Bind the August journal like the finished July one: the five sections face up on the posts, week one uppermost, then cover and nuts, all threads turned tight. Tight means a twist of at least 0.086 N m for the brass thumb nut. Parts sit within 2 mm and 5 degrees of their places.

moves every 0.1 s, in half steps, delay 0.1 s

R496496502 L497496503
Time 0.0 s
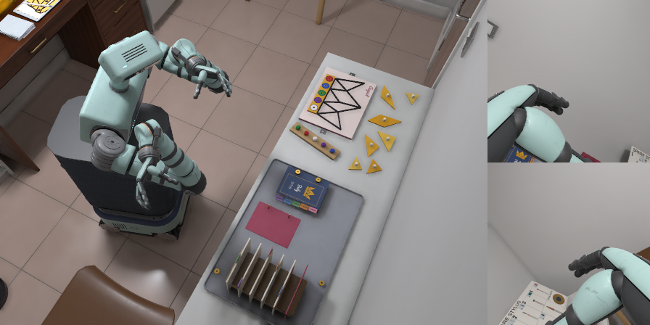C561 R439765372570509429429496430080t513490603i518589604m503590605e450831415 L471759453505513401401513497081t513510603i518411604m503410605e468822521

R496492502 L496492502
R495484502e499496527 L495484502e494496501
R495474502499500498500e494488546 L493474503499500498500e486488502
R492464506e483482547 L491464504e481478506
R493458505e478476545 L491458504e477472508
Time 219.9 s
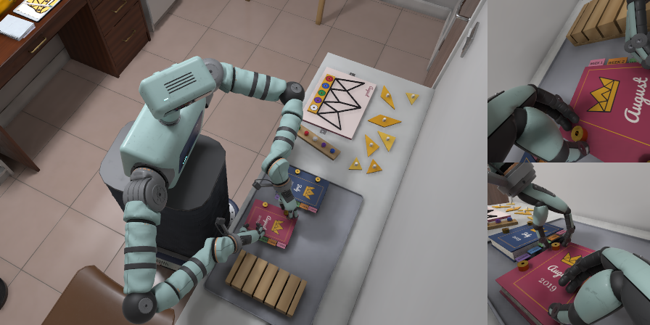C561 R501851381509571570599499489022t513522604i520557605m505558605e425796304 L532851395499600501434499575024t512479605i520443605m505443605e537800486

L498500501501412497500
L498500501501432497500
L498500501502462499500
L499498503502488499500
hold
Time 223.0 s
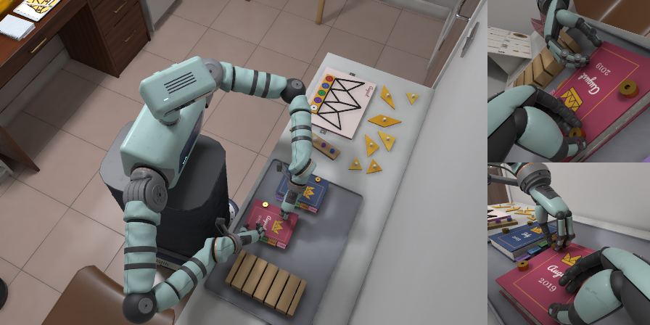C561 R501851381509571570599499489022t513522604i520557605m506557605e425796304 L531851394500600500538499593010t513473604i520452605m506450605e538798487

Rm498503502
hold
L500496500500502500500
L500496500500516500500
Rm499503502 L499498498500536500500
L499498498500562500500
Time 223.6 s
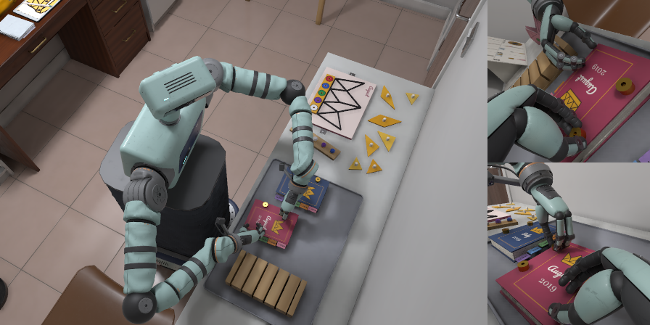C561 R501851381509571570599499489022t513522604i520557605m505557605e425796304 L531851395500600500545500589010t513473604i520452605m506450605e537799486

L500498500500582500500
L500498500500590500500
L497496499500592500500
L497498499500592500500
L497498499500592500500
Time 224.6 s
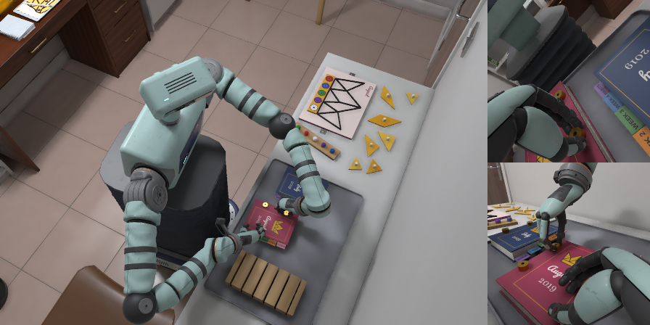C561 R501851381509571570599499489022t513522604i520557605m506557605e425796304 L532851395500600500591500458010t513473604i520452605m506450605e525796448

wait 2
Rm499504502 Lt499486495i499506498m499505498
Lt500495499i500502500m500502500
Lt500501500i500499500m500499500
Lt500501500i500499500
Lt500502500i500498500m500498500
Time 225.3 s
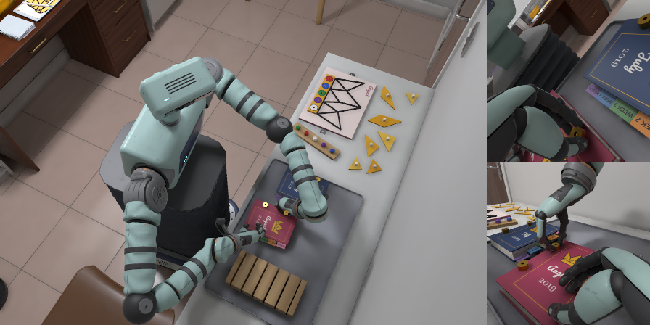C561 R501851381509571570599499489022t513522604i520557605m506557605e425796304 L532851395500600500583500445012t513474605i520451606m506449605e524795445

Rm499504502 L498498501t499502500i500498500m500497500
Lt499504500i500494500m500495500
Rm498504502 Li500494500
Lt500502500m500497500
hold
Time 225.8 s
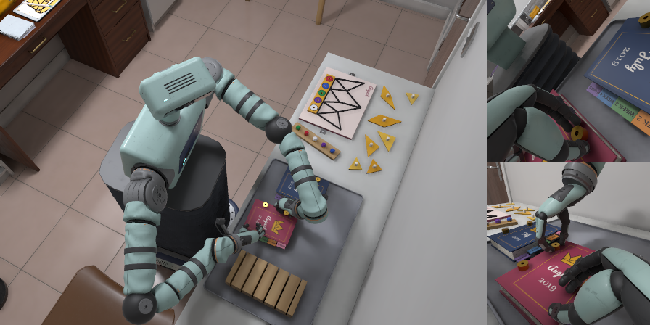C561 R501851381509571570599499489022t513522604i520557605m506557605e425796304 L531851394500600500583500445021t513479605i520446605m506445605e523795445

L499498503500498500500t500499500
L499496503500482500500
L499494503500460500500
L499494503500432500500e533504551
L499496503500410500500
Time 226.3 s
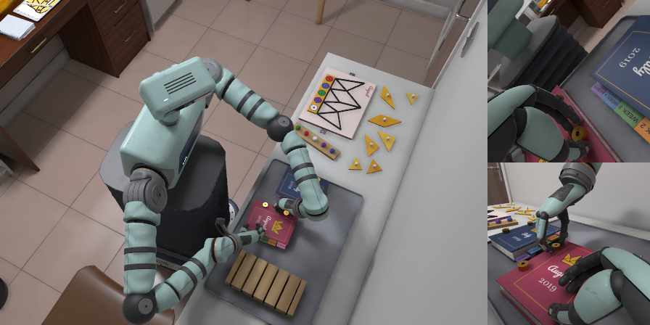C561 R501851381509570570599499489022t513522604i520557605m505557605e425796304 L531851394500600500591500458023t513478605i520443605m506443605e525796448

L502496504498400501500
L501496502498398501500
L499498503498398501500
Rm499504502 L499498503498398501500e521506591
L499498503498398501500
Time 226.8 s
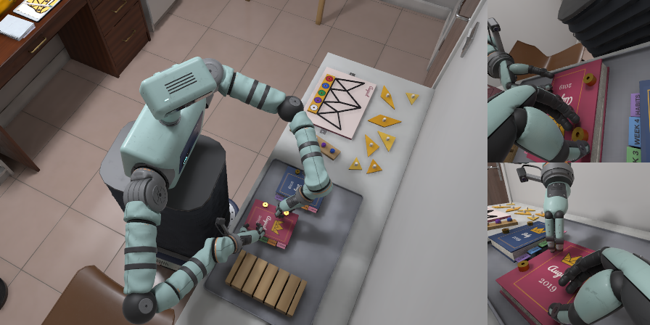C561 R501851381509570570599499489022t513522604i520557605m505557605e425796304 L531851394501600501589499546022t513478605i520443605m506443605e535800472

L499498503498398501500
Rm500504502 L498498501498398501500
L498496501498398501500
L498498501499400503500
L498498501498400501500
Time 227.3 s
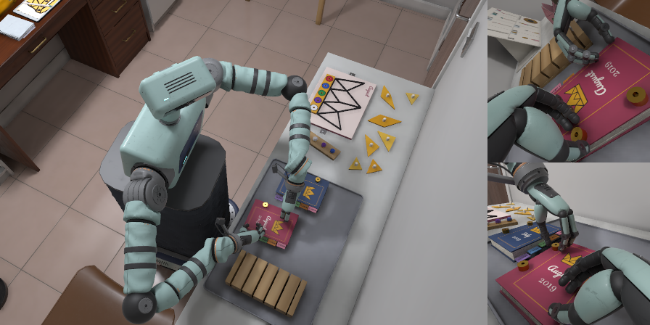C561 R501851381509571570599499489022t513522604i520557605m506557605e425796304 L531851394501600501512498599022t513478605i520443605m506443605e539794488

L500498500497398499500
L502498499499396498500
L503498501500396500500
Rm499504503 L501498502500400500500
L501500502501416497500
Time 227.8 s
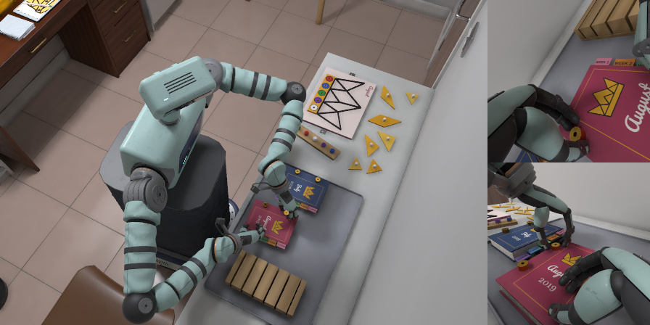C561 R501851381509571570599499489022t513522604i520557605m506557605e425796304 L531851394499600500426499567022t513478605i520443605m506443605e537797481

L501500502501434497500
L501500502502462499500
hold
hold
hold
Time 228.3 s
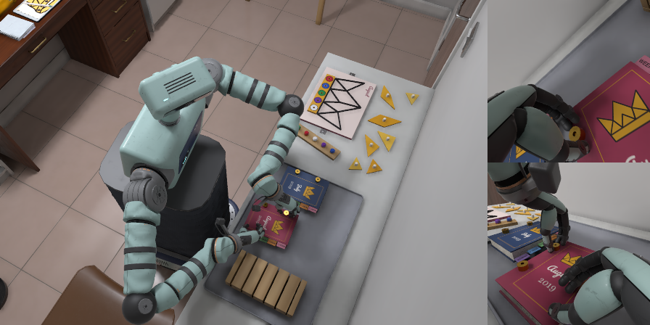C561 R501851381509571570599499489022t513522604i520557605m506557606e425796304 L531851394499600500403500524022t513478605i520443605m506443605e535798470

Rm498504501 Lt500497500i500503500m499502500
Lt500494500i500506500m499504500
Lm500504500
Lt500495500i500506500m500504500
Rm499504502 Lt500499500i500505500m500504501
Lt500498499i499501499m499500500
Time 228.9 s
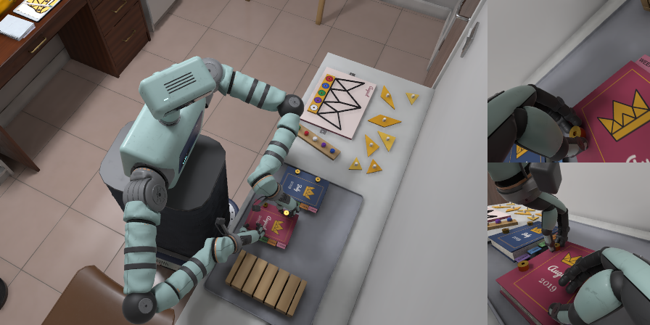C561 R501851381509571570599499489022t513522604i520557605m505557605e425796304 L532851394500600500403500524013t513474605i520449606m505447605e535798469

Lt501489496i499504498m500504498
Lt502480493i498508497m500507496
L499498503500502500500t502479492i498510497m500509496
L501496502500518500500
L500496500500540500500i498510496
L499498503500566500500t502479492m500509496
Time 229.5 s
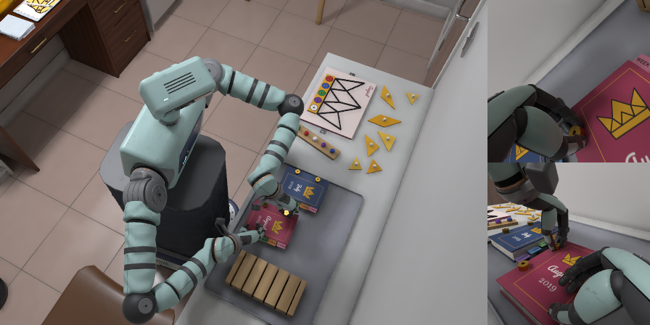C561 R501851381509570570599499489022t513522604i520557605m505558605e425796304 L531851394500600500404499529009t513471604i520451605m505449605e535798471

L499498503500586500500t502477490i498511495m500510495
L498496501498596501500e512488567
L498496501498600501500
L498496501500600500500i498510496
L498496501498598501500
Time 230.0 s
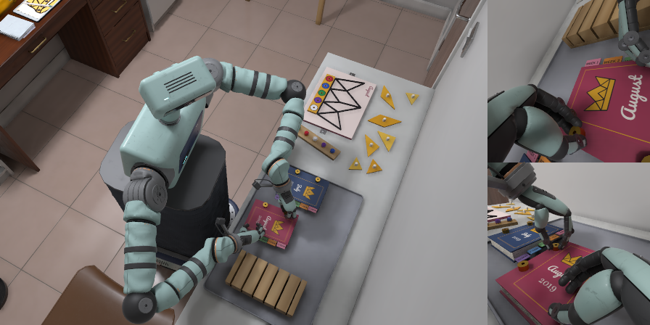C561 R501851381509571570599499489022t513522604i520557605m505557605e425796304 L531851394500600501453499588009t514471604i520452605m506449605e538797486

L498496501498598501500
Rm500504502 L501496502497596499500t499480492i498509497
L500496500498582501500t498479491m499511495
L497494499498564501500t496480491i497509496
L497494499500538500500
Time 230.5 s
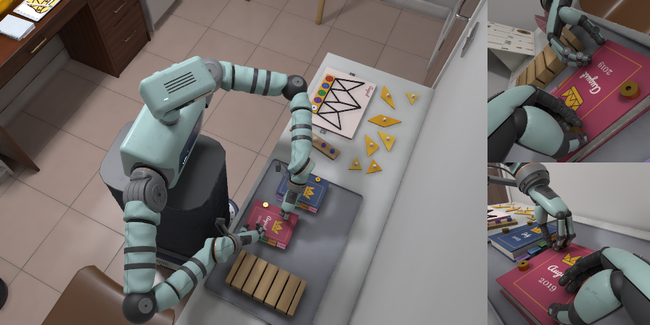C561 R501851381509571570599499489022t513522604i520557605m506557605e425796304 L531851394500600500538500593006t518470604i521452605m505449605e538794487

Rm499504502 L496496502500514500500t495480491
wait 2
Lt496485494i499507497m500508496
Lt498495498i500502499m500503499
Lt500501500i500499500m500499500
Rm499505502 Lt500501500i500499500m500498500
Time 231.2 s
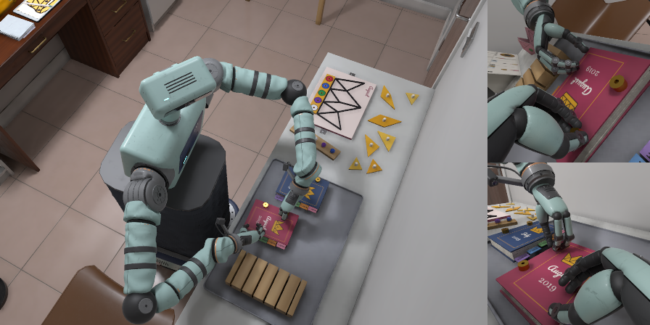C561 R501851381509571570599499489022t513522604i520557605m506557605e425796304 L531851394500600499552500585007t518470604i519452604m504450605e538796485

Lt500501500i500498500m500498500
Lt500501500i500497500m500497500
Lt499505500i500494500m500495500
Lt497507500i500494500m501495500
Lt496505500m501498500
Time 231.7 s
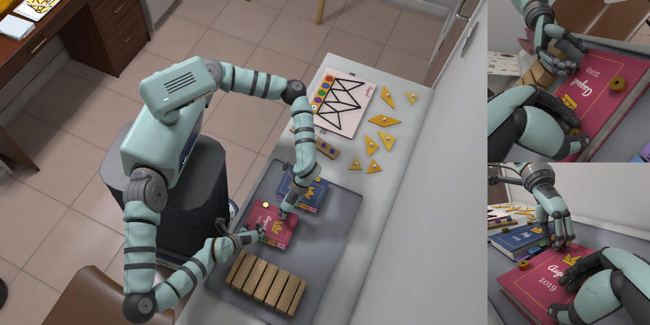C561 R501851381509571570599499489022t513522604i520557605m506558605e425796304 L531851394500600500553500585014t518473604i519448605m504446605e538796484

Lt496503500i500497500
Rm498504502 L501496502500496500500i500498501
L501496502500482500500
L501496502500462500500m500499500
L501496502502434499500
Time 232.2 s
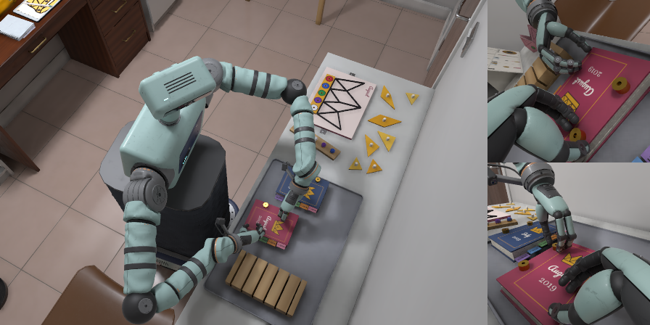C561 R501851381509571570599499489022t513522604i520557605m505558605e425796304 L531851394500600500547500588023t513478604i520443605m505443605e538795485

L499496503502412499500e506468515
Rm499504502 L496496502500404500500
L497496499498402501500
L502496499497400499500
L502496499499400498500
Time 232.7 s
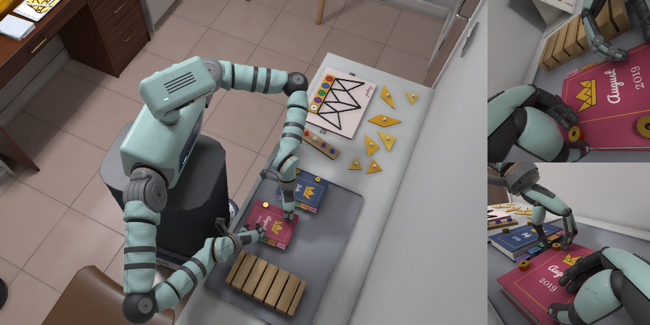C561 R501851381509571570599499489022t513522604i520557605m505558605e425796304 L531851394500600501472499596023t513479604i520443605m505442605e539791487

L502498499500400500500
Rm500503502 L500500500500402500500
L501500502501418497500
L501500502501436497500
L501500502502464499500
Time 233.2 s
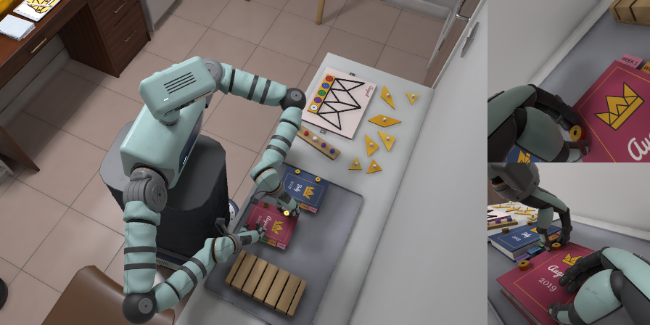C561 R501851381509571570599499489022t513522604i520557605m506557605e425796304 L532851394500600500408500539023t513479604i520443605m505442605e536795473

L499498503502488499500
L499498503
hold
Lt499498501i500503500m500502501
L501498502t499496501i500505500m500504501
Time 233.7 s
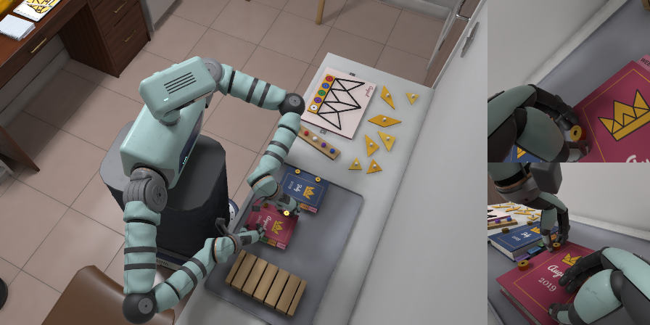C561 R501851381509571570599499489022t513522604i520557605m506557605e425796304 L532851394500600500403500523023t513479604i520443605m505442605e535794468

L500498500498500501500t500495500i500506500m500504500
Rm498503502 L500498500t500494500i500506500m500506500
L501498502t500494500i500506500m500506500
Lt500499500m500505500
Lt500494498i500503499m500502499
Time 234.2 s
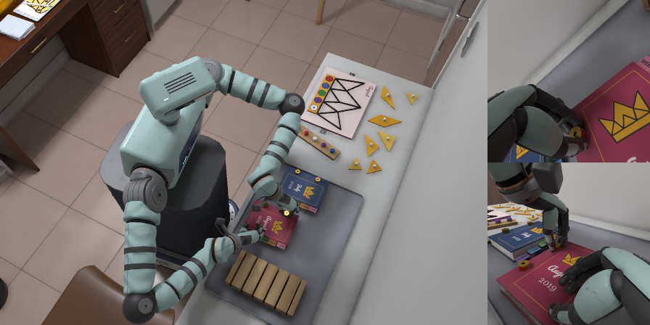C561 R501851381509571570599499489022t513522604i520557605m505557605e425796304 L532851394500600500403500523012t513474605i520450606m505449606e535795468

Lt501485494i499507497m500505496
Lt502477491i498510496m499509495
L499498503500502500500t502476490i498511495m499510495
Rm499503502 L499498503500514500500i498511495
L501496502500530500500t502477490i498512495m500511495
L502496504500550500500e511500541
L502496504500568500500i497509497
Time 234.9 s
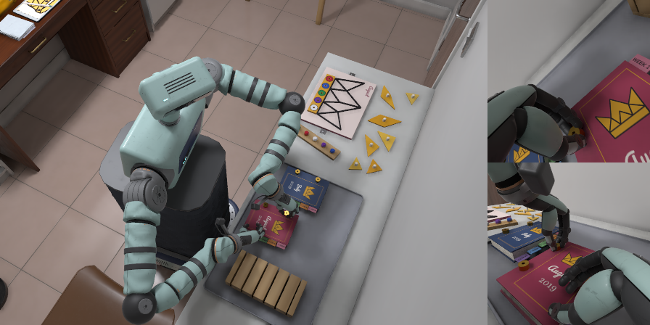C561 R501851381509570570599499489022t513522604i520557605m505557605e425796304 L532851394500600500406500534007t514471604i520453605m504449605e536795471

L501496502500576500500
L501496502498574501500t497478491i497510496
L499496503498564501500
L498496501500550500500
L500496500500528500500
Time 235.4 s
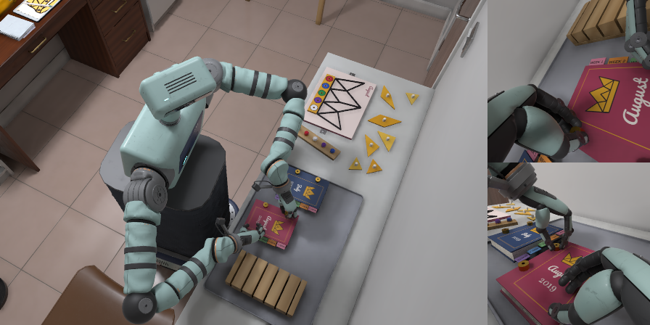C561 R502851381509571570599499489022t513522604i520557605m505557605e425796304 L532851394500600500445500583007t518470604i520451605m504450605e538795484

L500496500498510501500t494479491i498512495
Rm500504502
hold
Lt496484494i498508497m500508497
Lt498494498i499503499m500503499
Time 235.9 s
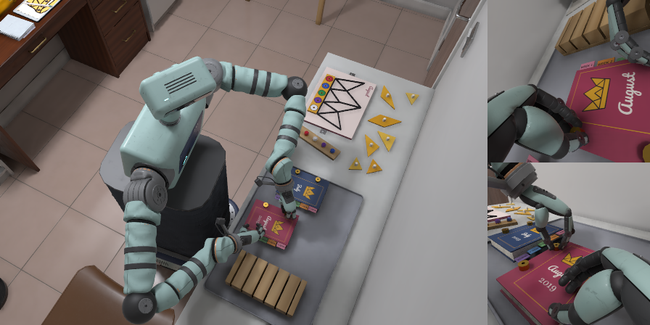C561 R501851381509571570599499489022t513522604i520557605m506557605e425796304 L532851394500600500455500590007t517471604i520452605m504450605e539794486

Lt501500500i500499500m500499500
Lt500501500i500498500m500498500
Lt500501500i500498500m500497500
Rm499504501 Lt500501500i500498500m500497500
Lt499505500i500494500m500494500
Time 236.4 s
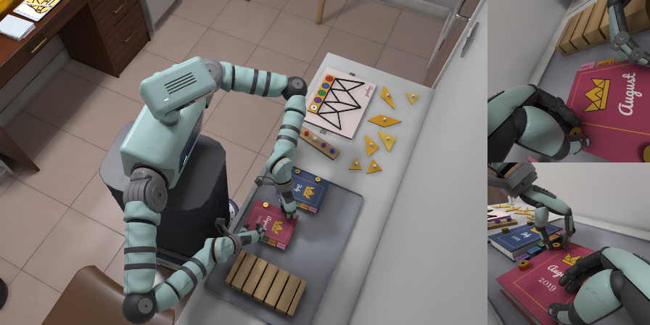C561 R501851381509571570599499489022t513522604i520557605m506557605e425796304 L532851394500600500456500590012t518473605i520450605m504448605e539794486

Rm498504501 Lt497506499i500494500m501495500
Lt496505500m501497500
Rm498503502 Lt496502500
L499496503i500499500
L499494503
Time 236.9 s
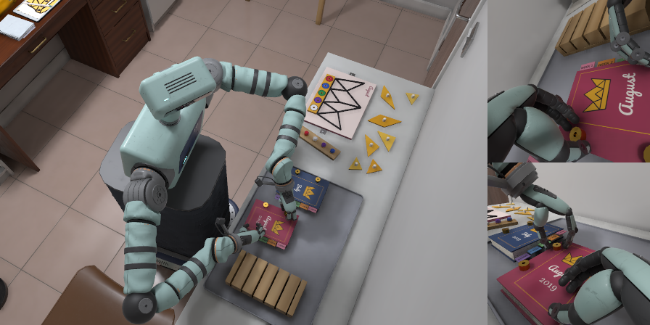C561 R501851381509571570599499489023t513522604i520557605m505558605e425796304 L532851394500600500456500590023t514479605i520443605m505443605e539794486

Rm499503502 L499490503
L496474502500496500500e503478497
L493460503500492500500
L484468509500484500500
L476482515500474500500
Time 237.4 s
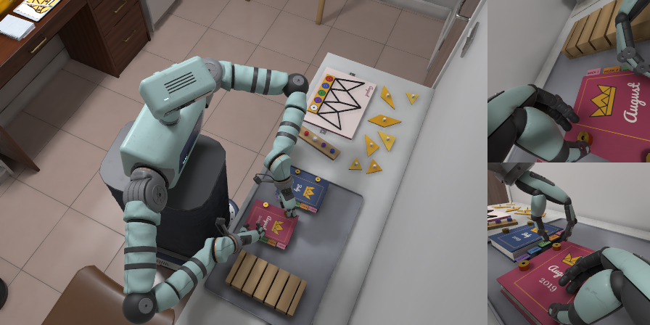C561 R501851381509571570599499489022t513522604i520557605m505557605e425796304 L531845394500600500452500588023t513479605i520443605m505443605e539790486

L470490515500468500500
Rm500503502 L468496516500464500500
L466500517502462499500
L466500517502462499500
L466498517500462500500
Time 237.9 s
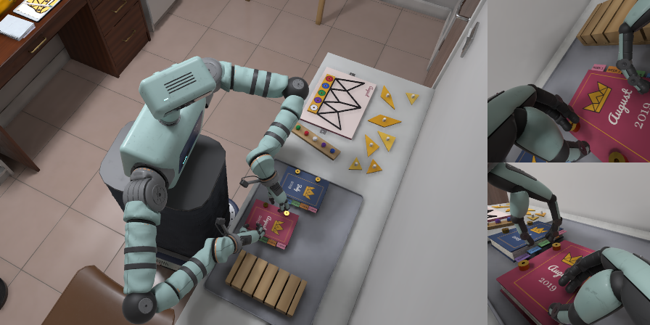C561 R501851381509571570599499489022t513522604i520557605m506557605e425796304 L522844398500600500426500568023t513479605i520443605m505443605e539789481

L466500517500464500500
L468504516500466500500
Rm499503502 L472506515500472500500
L484502509500484500500
L495500504
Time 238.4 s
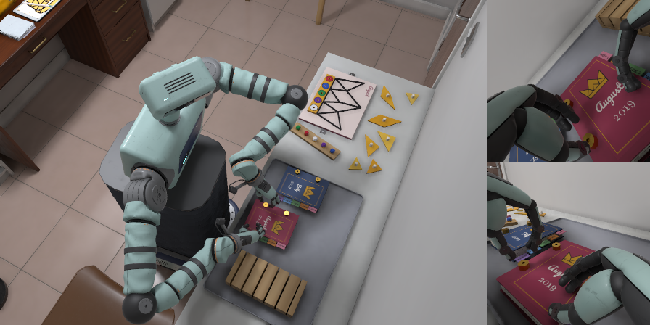C561 R501851381509571570599499489022t513522604i520557605m506557605e425796304 L514845402501600500410501543023t513479605i520443605m505443605e537788471

Rm498502502
L499498503
L499500503
L498508501501498502500
Rm499503502 L498516501
L499518503
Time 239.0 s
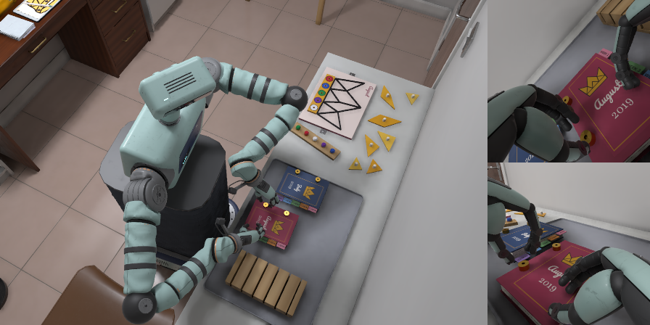C561 R501851381509571570599499489022t513522604i520557605m505557606e425796304 L514847402500600500409500541023t513479605i520443605m505443605e537788470

L499516503
L499512503
L500508500
hold
L499498503
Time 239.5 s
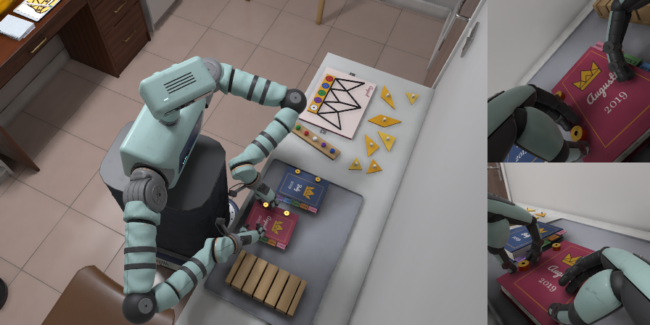C561 R501851381509571570599499489022t513522604i520557605m505557606e425796304 L514851402500600500409499541023t513479605i520443605m505443605e536791470

hold
Rm499503501
Lt500497500i500503500m500503500
L500498500t500494500i500505500m500505500
L500498500499500498500i500505500
Lt500495500i500505500m500505500
Lt499500500i500505500m500505500
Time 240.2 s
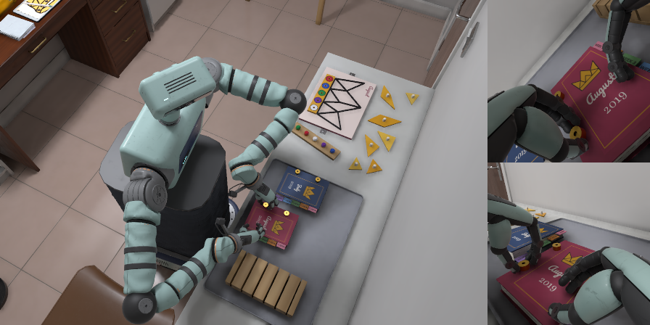C561 R501851381509571570599499489022t513522604i520557605m505557605e425796304 L514851402500600500409500541015t513475605i520447605m505447605e536791470

Lt500499500i500503500m500503500
Lt501490497i499504498m500503498
L498498501t502480493i498507497m500506496
Lt503474489i498510495m500510494
L501498502498502501500t503476490
L501496502498514501500i498511496m499511495
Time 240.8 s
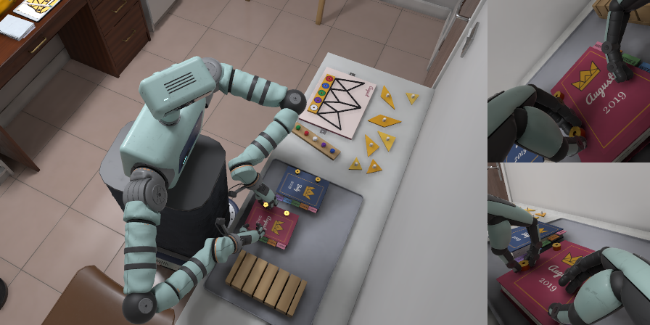C561 R501851381509571570599499489022t513522604i520557605m505557605e425796304 L514851402500600500409500541010t513472604i520450605m505449605e536792470

L500496500500530500500
L500496500500550500500
Rm500502502 L498496501500568500500e511496561
L498496501500574500500
L498496501498574501500
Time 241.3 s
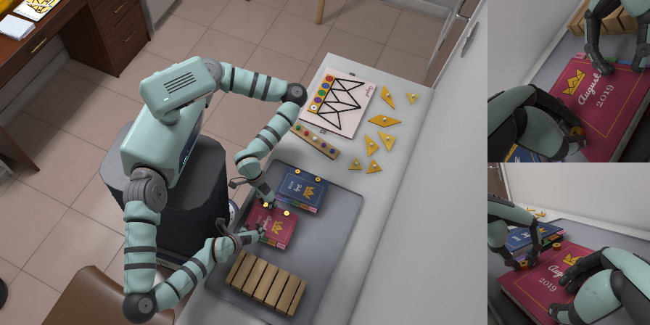C561 R502851381509571570599499489022t513522604i520557605m505557605e425796304 L514851402500600500429500571009t515472604i519451605m504451605e538792479

L498496501498564501500
Rm499504502 L498496501498548501500t499477491
L498496501500526500500
L498496501500510500500
Rm499505502 Lt497478490
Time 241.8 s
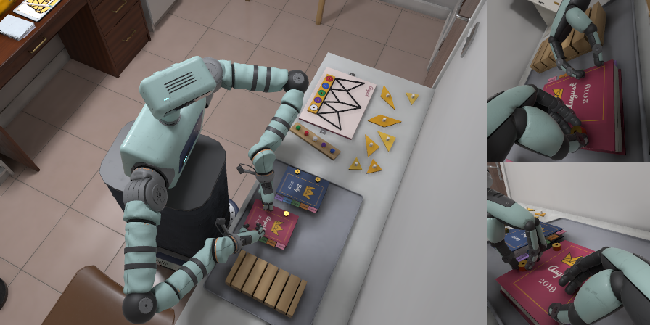C561 R501851381509571570599499489021t513522604i520557605m505556605e425796304 L514851402500600500472500596008t516471604i519450605m504451605e539789489

Rm499506502
Lt497483494i499509497m500507497
Rm499506503 Lt499494498i500503499m500502499
Lt500501500i500499500m500499500
Rm499506503 Lt500501500
Lt500502500i499498500m500498500
Rm500507503 Lt500502500i500498500m500497500
Lt499505500i500495500m500494500
Lt498505500m501493500
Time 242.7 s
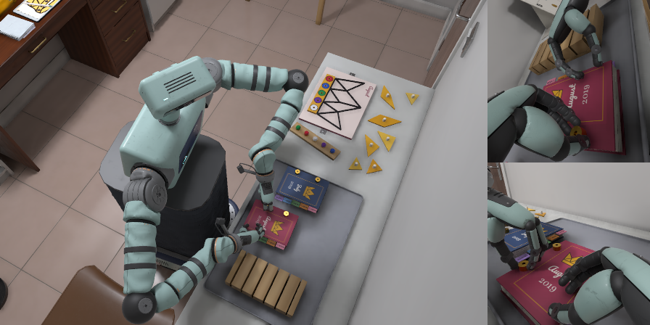C561 R501851381509571570599499489022t513522604i520557605m505556605e425796304 L513851402500600500473500596014t517474605i519448605m504449605e539789489

Lt497503500m501496500
hold
L501498502500496500500t498500500
Rm499508502 L501496502500486500500
L499496503500470500500t499500500e500504485
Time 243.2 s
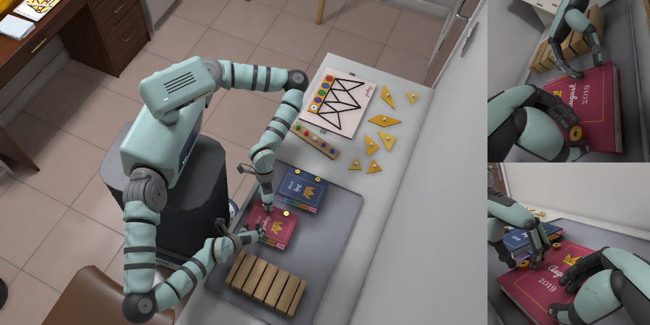C561 R501851381509571570599499489022t513522604i520557605m506556605e425796304 L513851402500600500472500596023t514478605i520443605m505443605e539789489

Rm499508503 L499496503500450500500
L501494502500434500500
L500496500500426500500
Rm499508503 L500500500500426500500
L501500502501438497500e489498439
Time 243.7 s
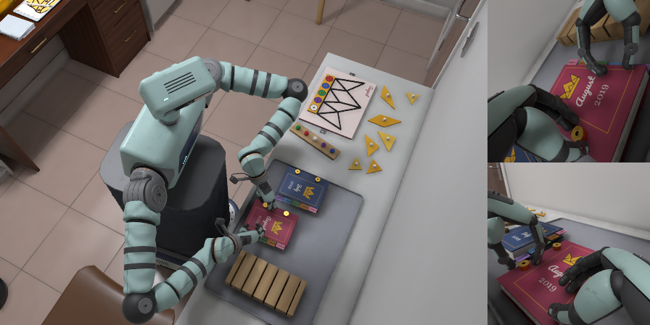C561 R501851381509571570599499489022t513522604i520557605m505557605e425796304 L513851402499600500430500571023t513479605i520443605m505443605e538792480

L501500502501452497500
L501500502500472500500
hold
hold
L498498501t500497500i500503500m501502500
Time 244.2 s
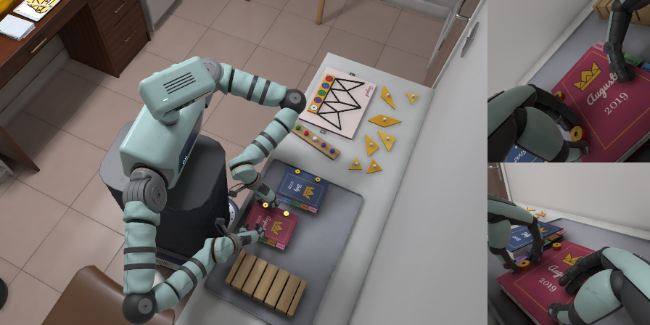C561 R501851381509571570599499489022t513522604i520557605m505557605e425796304 L514851402500600499409500541023t513479605i520443605m505443605e536792470

Rm499509503 L496498500502500499500t500495500i500505500m501504500
Lt500495500i500505500m500504500
Lt500495500i500506500m500504500
Lt500495500i500506500m500504500
Lt500499500i500503500m500500501
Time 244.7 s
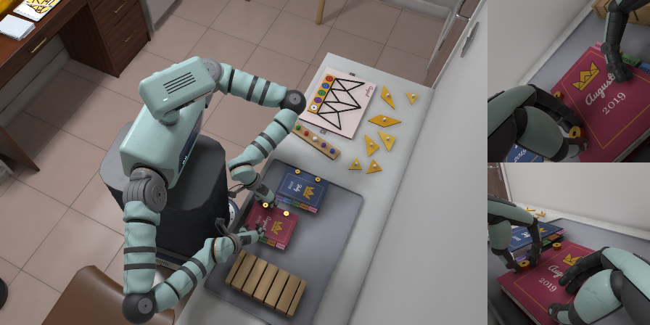C561 R501851381509571570599499489022t513522604i520557605m505557605e425796304 L513851402500600500409500541014t513474605i520449606m505447605e536791469

Lt500491497i500504498m500504498
Lt501482493i499507496m499508496
L499498503500504500500t502476489i498511495m499511494
L501496502500514500500t502478490
L501496502500530500500t502478491i498511496m500511495
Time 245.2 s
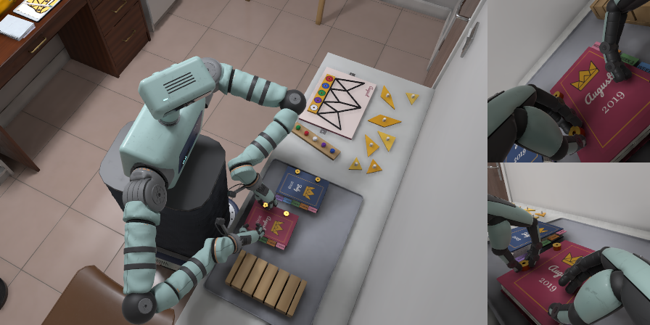C561 R501851381509571570599499489022t513522604i520557605m505557605e425796304 L513851402500600501410500544009t513471604i520451605m505448605e536792470

L501496502500550500500
L501496502498566501500
L499496503498574501500e511490565
L499496503498574501500
L501496502498564501500
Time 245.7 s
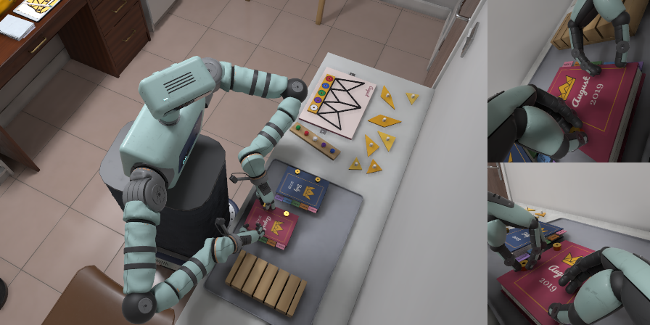C561 R501851381509571570599499489022t513522604i520557605m505557605e425796304 L513851402500600501440500580006t517470604i521453605m505449604e539792482

L500496500498550501500t496480491
L498496501500528500500
hold
hold
Lt496485494i498507498m500508497
Lt498495498i499502499m500503499
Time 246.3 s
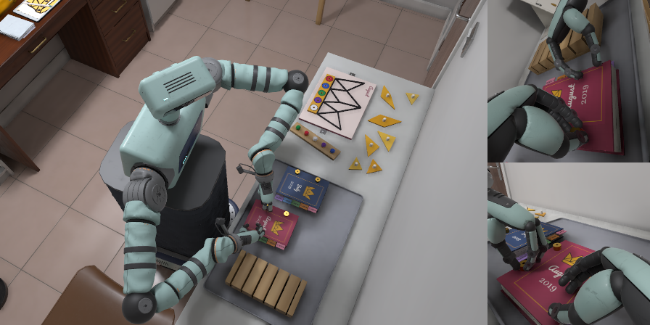C561 R501851381509571570599499489022t513522604i520557605m505557605e425796304 L513851402500600500473500596007t518470604i521452605m505449605e539789489

Rm500510503 Lt500501500i500499500m500499500
Lt500501500m500498500
Lt500501500i500498500m500498500
Lt500502500i500498500m500497500
Rm499509503 Lt499506500i500494500m500495500
Lt497506500i500494500m500494500
Rm499509504 Lt496505500i500495500m500497500
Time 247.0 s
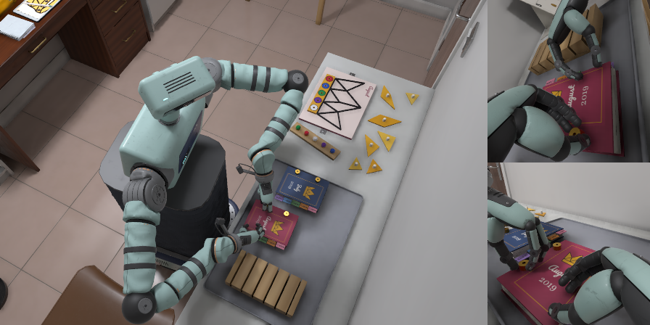C561 R501851381509571570599499489022t513522604i520557605m506557605e425796304 L513851402500600500473500596017t518475604i521448605m505444605e539789489

Lt496502500i499497500m500500501
L501496502m500501500
L501494502
L501490502
L501476502500498500500t499500500
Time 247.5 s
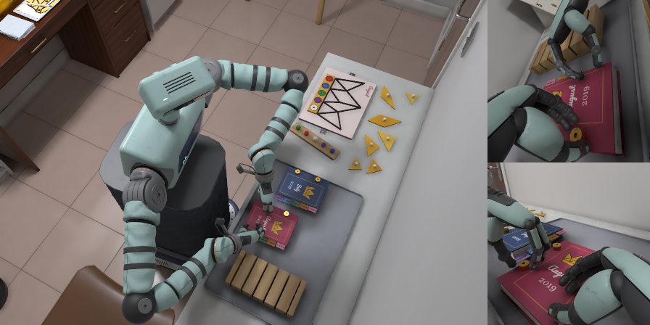C561 R501851381509571570599499489022t513522604i520557605m506557606e425796304 L513851402500600500473500596023t513478604i520444605m505443605e539789489

Rm499510503 L503462501500494500500
L510466498498486501500
L515478495500476500500
L519490494500468500500
Rm499510502 L520496491500464500500
